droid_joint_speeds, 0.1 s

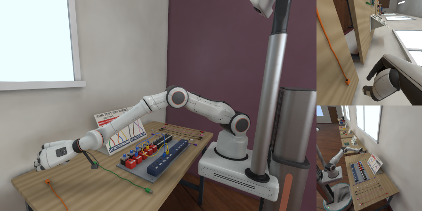R joints -42 61 62 23 -13 -77, 789 594 103, 82 -3 -57, 12 99 11, 9, tips 21 45 177, 22 88 178, 9 62 106, -14 57 94, -30 56 84. Torso joints 520. Base. Camera -4 864 533, 52 -83 -19, -84 -54 2

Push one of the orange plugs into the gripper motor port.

[0.02, 0.35, -0.23, -0.23, -0.12, 0.29, 0.94, 0.000, 0.000, 0.000, 0.000, 0.000, 0.000, 0.000, 0.000, 0.000, 0.000, 0.000, 0.000, 0.000, 0.000, 0.000, -0.006, 0.000, 0.000, 0.00]
